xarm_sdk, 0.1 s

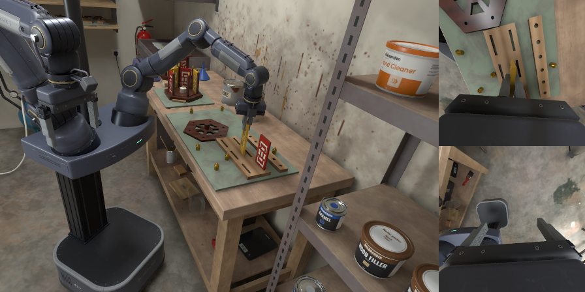R 330 -331 1187, 0 0 -100, 0 -100 0, 110. L 569 260 1031, -8 12 -99, 84 55 0, 7. Base. Camera 897 -729 1546, -35 79 -51, 89 45 10
right.set_servo_cartesian([330.4, -330.7, 1186.8, -180.0, 0.1, -0.1])
right.set_gripper_position(850)
left.set_servo_cartesian([568.6, 259.7, 1031.5, -179.8, -8.2, 123.1])
left.set_gripper_position(55)
base.move(0.0, 0.0, 0.0)

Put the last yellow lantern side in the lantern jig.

right.set_servo_cartesian([330.2, -330.9, 1186.9, -180.0, 0.0, -0.1])
left.set_servo_cartesian([566.1, 265.2, 1050.2, -179.8, -8.2, 122.6])
left.set_gripper_position(0)
